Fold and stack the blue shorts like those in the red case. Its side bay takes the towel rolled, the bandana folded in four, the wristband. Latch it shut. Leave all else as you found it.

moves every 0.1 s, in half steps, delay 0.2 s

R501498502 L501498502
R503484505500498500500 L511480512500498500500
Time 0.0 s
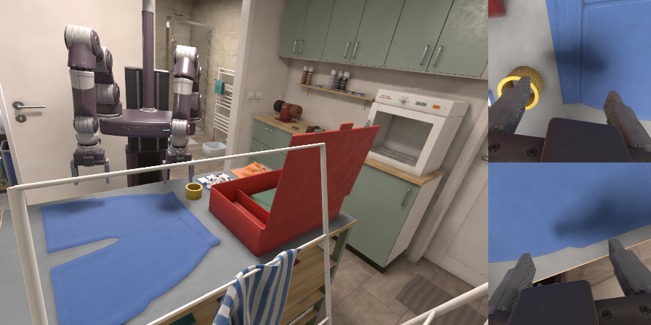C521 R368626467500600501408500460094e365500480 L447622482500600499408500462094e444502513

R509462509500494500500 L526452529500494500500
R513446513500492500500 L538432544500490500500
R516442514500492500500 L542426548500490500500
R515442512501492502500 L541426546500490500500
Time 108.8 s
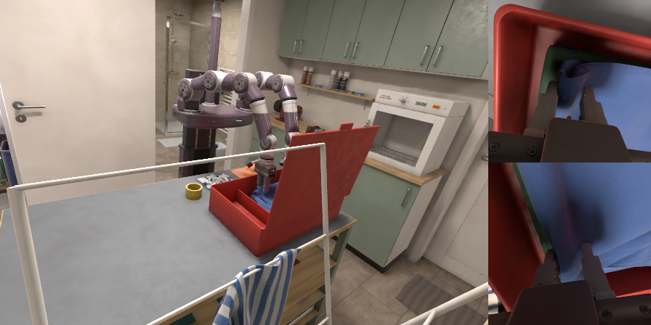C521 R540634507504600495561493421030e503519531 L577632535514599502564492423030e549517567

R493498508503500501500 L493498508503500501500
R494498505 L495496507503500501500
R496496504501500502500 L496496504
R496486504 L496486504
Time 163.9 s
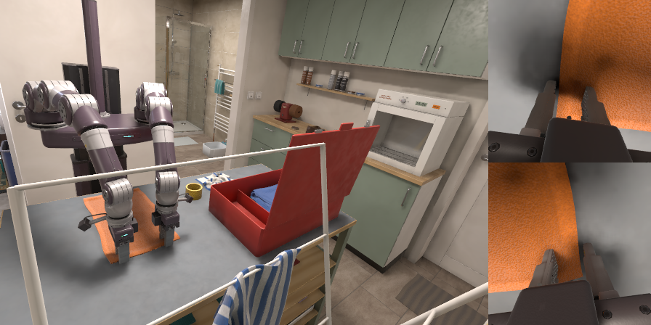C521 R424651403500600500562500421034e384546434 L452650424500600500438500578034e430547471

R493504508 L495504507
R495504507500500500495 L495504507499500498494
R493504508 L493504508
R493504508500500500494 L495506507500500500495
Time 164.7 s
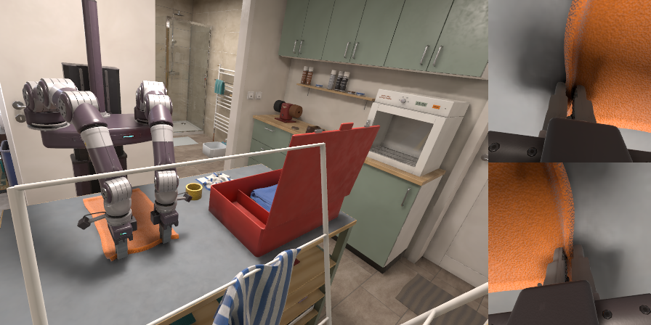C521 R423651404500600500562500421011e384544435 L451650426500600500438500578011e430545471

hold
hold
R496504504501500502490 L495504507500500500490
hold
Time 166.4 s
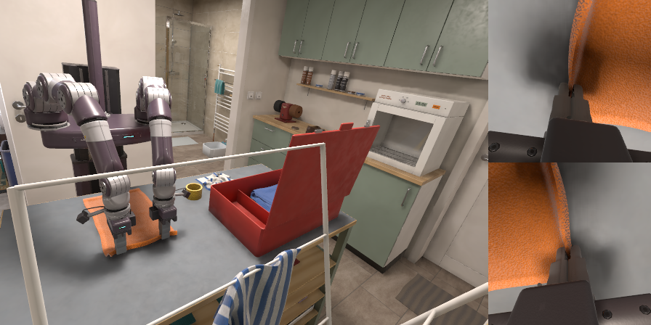C521 R422648406504600495562494421005e384538436 L450648427504600495438506578004e428539472

R494482505490500494500 L496482506491500491500
R493484508489500492500 L494484510488500490500
R489486510489500492500 L492484511488500490500
R488484511487500491500 L491484513488500490500
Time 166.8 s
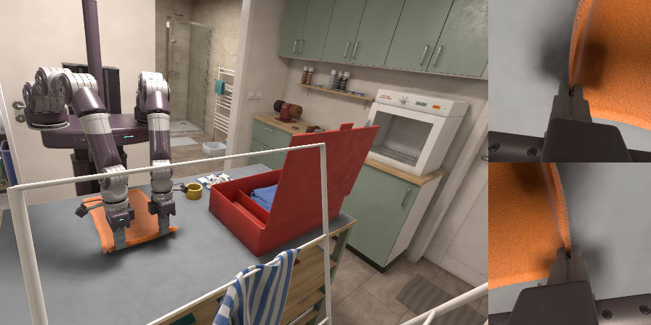C521 R421644407509599488561486422005e383532438 L449644428509599489439515578004e427533473

R488486515487500491500 L490486516488500490500
R486488516488500490500 L489488519490500489500
R487492518488500490500 L487492518490500489500
R487496518489500492500 L484496517488500490500
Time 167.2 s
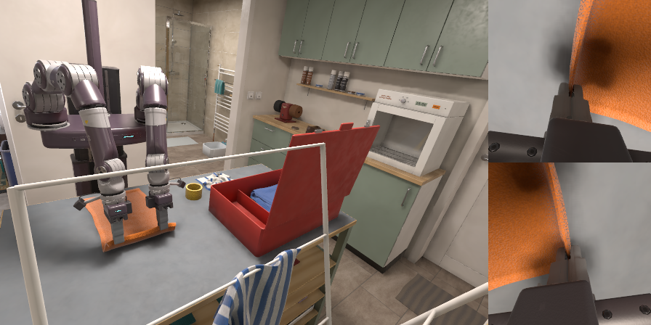C521 R419642409515597480560475424004e382526441 L447641431516597480440525576004e424527476

R485500519489500492500 L486500516489500492500
R485504519489500492500 L487504518489500492500
R485510519491500491500 L487508518489500492500
R485512519492500493500e464528531 L487510518491500491500e484520530
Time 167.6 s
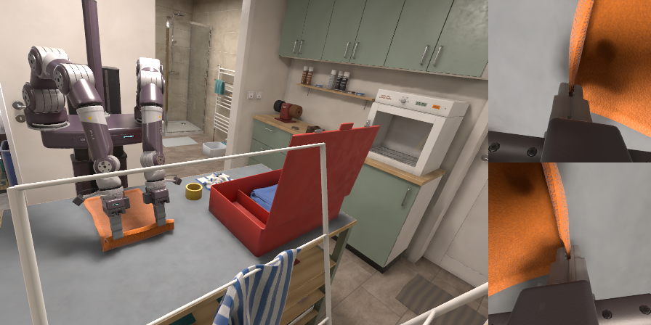C521 R416641413522594472558465427004e375527448 L444641434521594473442535574004e419527483

R484512517493500495500 L487512518493500495500
R487514513496500496500 L488514515494500496500
R490516512496500497500 L491514513
R490516512 L492516511498500496500
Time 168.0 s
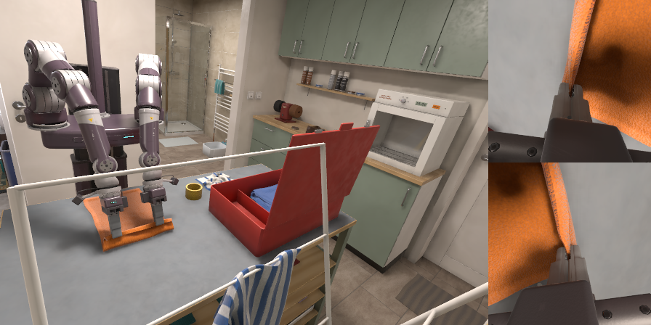C521 R414644416526591467556458429004e367533455 L442643437525591467444542571004e415532491

R491516509497500499500 L494516510
R494510505 L495510507
L497502504
hold
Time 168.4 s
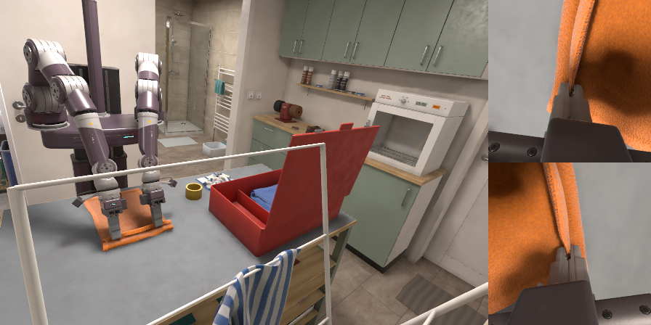C521 R412647418527590465556456430004e364537458 L440647439527590466445544571004e412537495

hold
hold
hold
R500498500
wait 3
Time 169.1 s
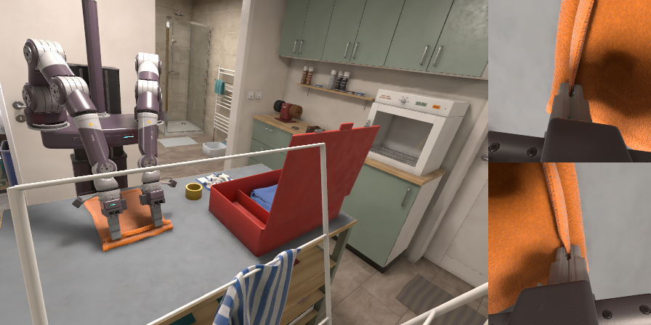C521 R412647418527590465556456430004e363538458 L440647439527590466445544571004e412537495

R499498503503500501510 L499498503502500504510
R497498504506500504509 L497498504504500504500
R497498504508500507500 L497500504507500505500
R497498504508500507508 L496500504508500507508
R496500506511500508500 L496498504511500508500
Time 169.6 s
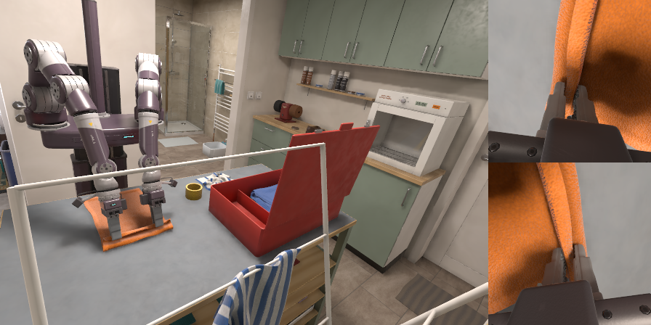C521 R412647418526591468556458429013e365537457 L440647440525591467444541572014e413536493

R495500507511500508508 L495496507511500508508
R493498508512500510500 L495498507512500510500
R493498508512500510507 L493498508512500510507
R493498508512500510500 L493498508512500510500
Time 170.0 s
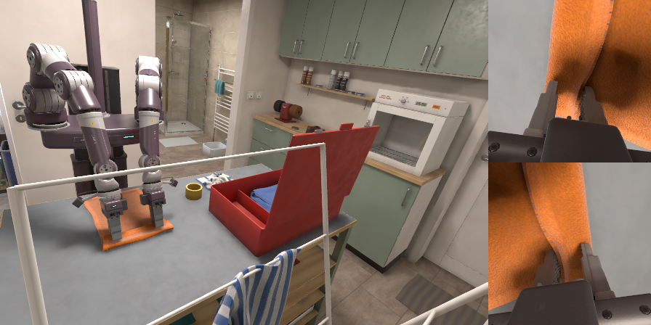C521 R412648419520594474559467426030e372532452 L439647440520594474442533575030e417531486

R495498507511500508506 L495498507511500508505
R495498507508502507500 L494498505511500508500
R495498507508502507503 L494498505508500507504
R494496505508500507500 L495498507507500505500
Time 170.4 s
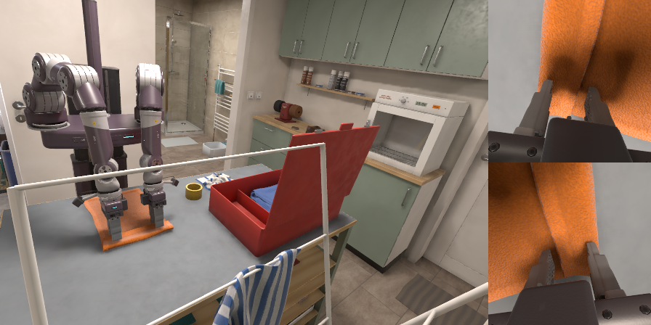C521 R410648420514598483561478423043e380527445 L438647442514598483440522577042e421526476

R495498507507498505500 L495496507505500506500
L494496505
hold
R498496501 L496498502
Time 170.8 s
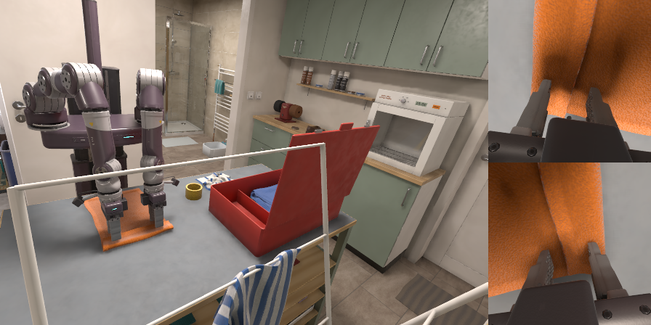C521 R409648422508599489561486422046e385525441 L437647443509599489439514578046e424524471

hold
hold
R499496503501502502500 L500494500503500501497
R497492504504502503497 L502492499504500503496
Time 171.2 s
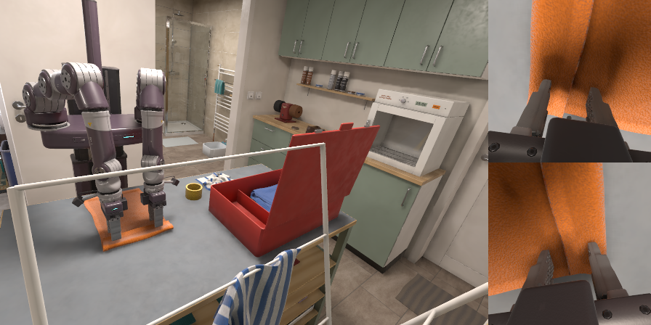C521 R409647422508599489562486422046e385525441 L437647443508599489439514578046e424524471

R497490504504500503500 L502490499504500504500
R498492501504498504497 L500490500504500504497
R501492497506500504500 L501490497504500504500
R503492496506500504497 L503492496506500504497
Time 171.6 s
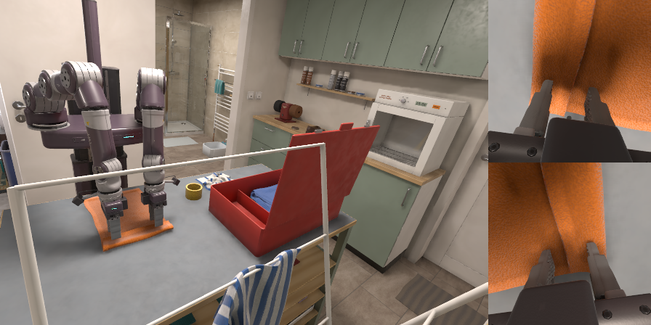C521 R409646422507599491561489422043e384524441 L437646443507599491439511578042e424524472

R504492496504500504500 L504494496506500504500
R505494493504500504496 L505494493504500504496
R507498492506500504500 L506496490504500504500
R510502488506500504496 L508500489504500504497
